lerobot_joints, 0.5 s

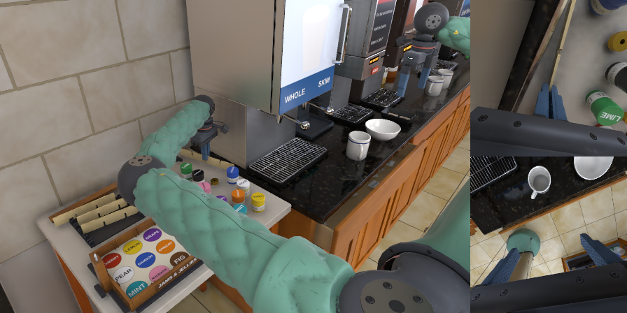R joints 149 89 -121 123 -73 112 -143, 509 -539 328, 0 0 -100, 0 -100 0, 110. L joints 87 14 -91 63 88 -86 73, 966 -22 36, 0 1 -100, -40 92 0, 3. Torso joints 683. Base. Camera 6 503 717, 70 -48 -53, -58 -82 -2
{"right_j1.pos": 149.0, "right_j2.pos": 88.6, "right_j3.pos": -121.4, "right_j4.pos": 122.9, "right_j5.pos": -73.5, "right_j6.pos": 112.0, "right_j7.pos": -142.8, "right_grip.pos": 100, "left_j1.pos": 86.7, "left_j2.pos": 13.9, "left_j3.pos": -91.5, "left_j4.pos": 63.3, "left_j5.pos": 87.5, "left_j6.pos": -86.1, "left_j7.pos": 73.3, "left_grip.pos": 3, "t1.pos": 683.1, "forward.pos": 0.0, "left.pos": 0.0, "turn_left.pos": 0.0}

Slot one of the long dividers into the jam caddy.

{"right_j1.pos": 149.2, "right_j2.pos": 88.3, "right_j3.pos": -121.2, "right_j4.pos": 122.8, "right_j5.pos": -73.2, "right_j6.pos": 112.2, "right_j7.pos": -142.7, "right_grip.pos": 100, "left_j1.pos": 91.1, "left_j2.pos": 20.5, "left_j3.pos": -89.9, "left_j4.pos": 72.9, "left_j5.pos": 90.4, "left_j6.pos": -90.3, "left_j7.pos": 67.4, "left_grip.pos": 0, "t1.pos": 679.7, "forward.pos": 0.0, "left.pos": 0.0, "turn_left.pos": 0.0}
